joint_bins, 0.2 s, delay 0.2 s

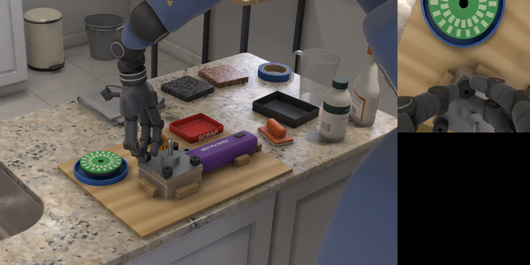R joints 145 -6 -146 101 -26 50 -102, 705 62 1012, -10 -9 -99, 44 -90 4, 12, tips 0 -18 177, 15 17 178, -15 16 178. Torso joints 565. Base. Camera -369 880 1784, 65 -60 -47, -66 -75 4

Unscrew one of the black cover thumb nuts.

128 128 128 129 128 128 56 0 128 130 127 128 131 129 128 127 128 128 128 128 128
